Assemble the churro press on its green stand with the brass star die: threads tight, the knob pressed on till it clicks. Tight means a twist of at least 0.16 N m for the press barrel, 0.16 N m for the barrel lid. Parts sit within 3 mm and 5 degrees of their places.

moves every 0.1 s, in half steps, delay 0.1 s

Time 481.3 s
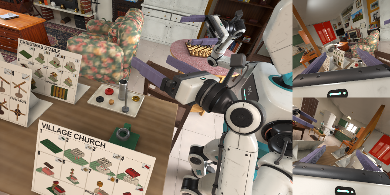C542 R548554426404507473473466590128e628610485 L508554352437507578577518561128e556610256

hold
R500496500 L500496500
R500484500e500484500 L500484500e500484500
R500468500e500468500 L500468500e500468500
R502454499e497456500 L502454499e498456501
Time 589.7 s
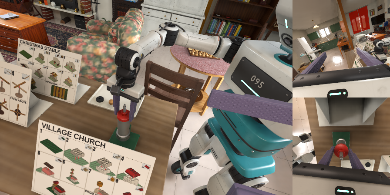C542 R490627359500600499420500560059e528560424 L518530275404507528528518594128e614585224

R505500504502602499500
R505500504502602499500
R505500504502602499500
R507500502502602499500
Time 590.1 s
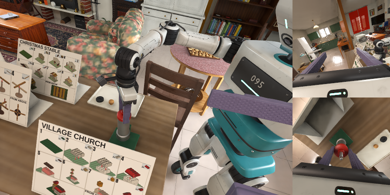C542 R490627359500600500484500599059e529559424 L518530275404507528528518594128e614585224

R507500502502602499500
R506500501502600499500
R506500501502574499500
R506500501500534500500
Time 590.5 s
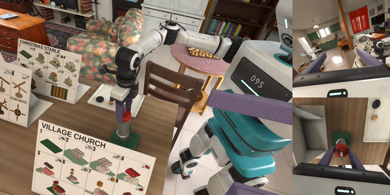C542 R490628360500600500555500583059e529559424 L518530275404507528528518594128e614585224

hold
hold
R506500501500504497500
R506500501500528497500
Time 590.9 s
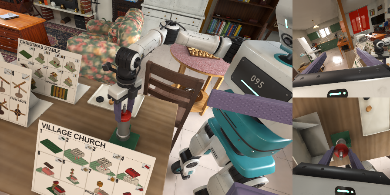C542 R490628360499600500562500578059e529559424 L518530275404507528528518594128e614585224

R506500501499554498500e500490500
R504500499499562498500
R504500499500558500500
R504500499500546500500
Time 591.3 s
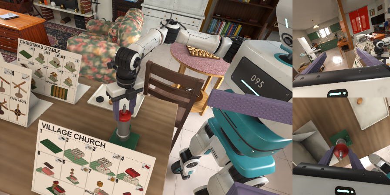C542 R490628360500600500587500550059e529557424 L519530275404507528528518594128e614585224

R504500499499536498500
R503500500499526498500
R502500503502520499500
R502500503502512499500
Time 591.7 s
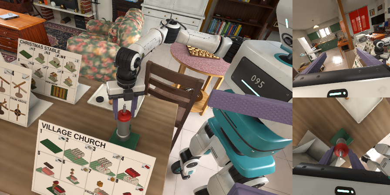C542 R490628359500600500595500530059e529557424 L519530275404507528528518594128e614585224

hold
hold
R500500500500500500500
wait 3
R501500502500500500516
hold
hold
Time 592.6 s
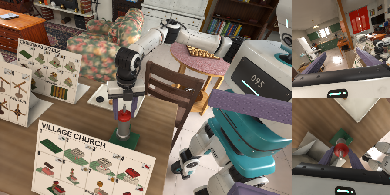C542 R490628359500600500596500529059e529557424 L519530275404507528528518594128e614585224

hold
hold
hold
R500488500500498500500
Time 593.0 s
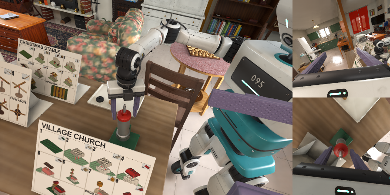C542 R490628359500600500596500529075e529557424 L519530275404507528528518594128e614585224

R501462502500486500500
R501442502500472500500
R501438502502466499500
R498446504502464499500
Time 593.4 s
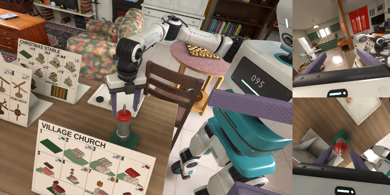C542 R491617360500600501589500545075e529553424 L519530275404507528528518594128e614585224

R496458511500464500500
R493474521500464503500
R491490527500466510500
R487506533501468514500
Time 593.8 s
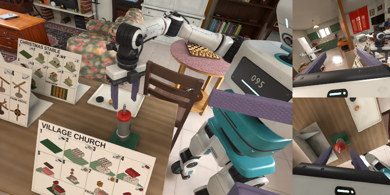C542 R489611364496600500574503567075e530550428 L519530275404507528528518594128e614585224

R484520541501468514500
R482530545499466516500
R481536548499468516500
R483540549499468516500
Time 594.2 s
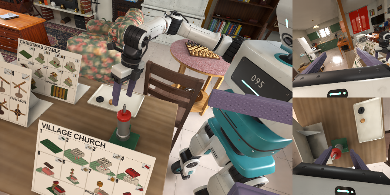C542 R485617373485599498554510583075e533553440 L519530275404507528528518594128e614585224

R484540548499468516500
R483540546499468516500
R483540546501468514500
R483540546501468514500
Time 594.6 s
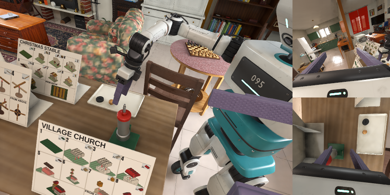C542 R482625384474596493530515594075e538558453 L519530275404507528528518594128e614585224

R483540546499468516500
R483538546499466516500
R484538548499466516500
R484538548499468516500
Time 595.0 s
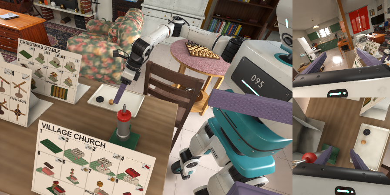C542 R478634394466593485503517598075e545564464 L519530275404507528528518594128e614585224

R483538546499468516500
R484538545501468517500
R484540545501468517500e533508533
R484538545499468516500e532510528
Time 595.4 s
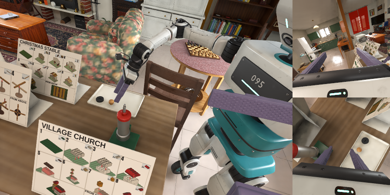C542 R475643404460588476477516596075e553567472 L519530275404507528528518594128e614585224

R484536545499468516500e530512525
R487540545499466516500e526512520
R487540545499466516500e524516517
R487538545499468516500
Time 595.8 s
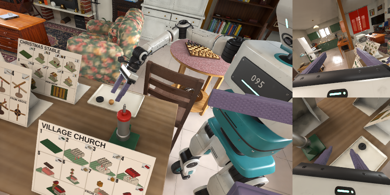C542 R472651414457583465452512587075e559570477 L519530275404507528528518594128e614585224

R486538544499466516500
R484536545501466517500
R486536544501468517500
R490534539501472514500
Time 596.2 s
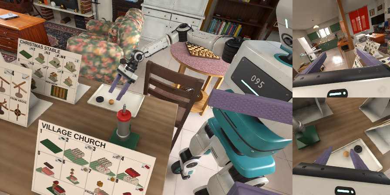C542 R469659424457578454432505573075e562576478 L519530275404507528528518594128e614585224

R492528532501476512500
R494518522500482510500
R497508510
hold
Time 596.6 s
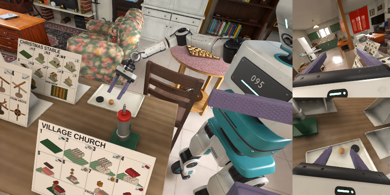C542 R468664429459575449423501564075e562580477 L519530275404507528528518594128e614585224

hold
hold
R494524495500498500500
R487546490500496500500
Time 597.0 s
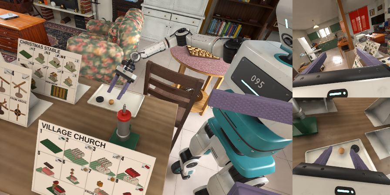C542 R467665428459575449422501563075e561581476 L519530275404507528528518594128e614585224

R487550487
R489542489501498502500
R488532491
R492526493
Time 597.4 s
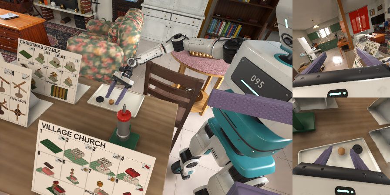C542 R464675426460575448421500561075e556588471 L519530275404507528528518594128e614585224

R495520496
R496514498502498499500
hold
hold
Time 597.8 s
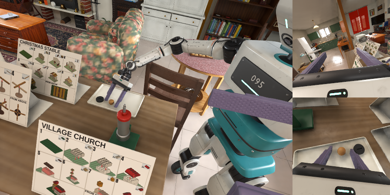C542 R463678425461576448420500560075e555590468 L519530275404507528528518594128e614585224

R500500500
hold
R500500500500500500460
R500500500500500500460
R500500500500500500460
R500500500500502500460
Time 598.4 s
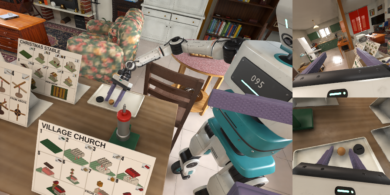C542 R463678425461576448420500561043e555590468 L519530275404507528528518594128e614585224

R500500500500500500460
R500500500500500500465
hold
R500500500
